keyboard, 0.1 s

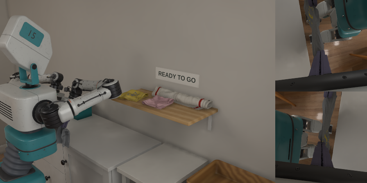R -433 662 1539, -38 91 -15, 67 38 64, 2. L -554 663 1660, -16 91 -38, -66 -39 -64, 2. Base. Camera 839, 0 29 96, 100 1 0

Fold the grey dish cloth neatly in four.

-
